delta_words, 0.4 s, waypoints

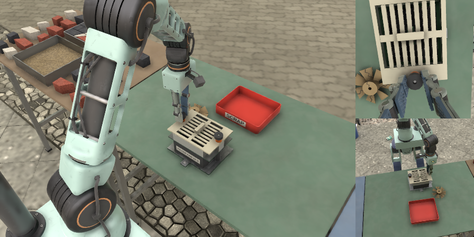R -26 683 764, 0 100 1, -52 0 -86, 26. Base. Camera 812, -4 68 73, 100 6 0

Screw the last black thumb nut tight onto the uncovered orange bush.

R up 1 away 1 tipnear 1 cw 55 close 8
